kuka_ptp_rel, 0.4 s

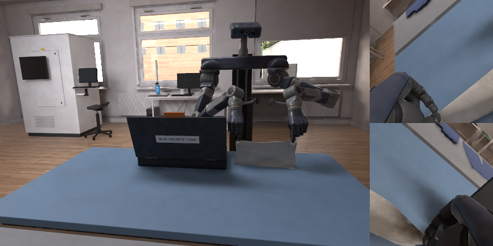R joints 10 43 -51 99 9 -97 44, 516 -32 136, 0 1 -100, 100 1 0, 0, tips 16 41 122, 17 54 124, 6 45 63, -10 43 56, -22 42 51. L joints 57 69 -87 107 42 -74 51, 518 213 134, 0 1 -100, -100 -2 0, 0, tips 16 -40 122, 17 -54 124, 7 -45 63, -10 -43 56, -22 -41 51. Torso joints 580. Base. Camera 1700 -75 470, -96 -18 -21, -18 98 -3

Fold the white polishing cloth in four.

R: PTP_REL {A1 4.77, A2 -12.06, A3 -6.74, A4 5.20, A5 -8.54, A6 4.10, A7 0.81}
L: PTP_REL {A1 8.01, A2 -6.62, A3 -10.83, A4 5.66, A5 -10.11, A6 3.71, A7 3.13}
L: GRIP(0.6)
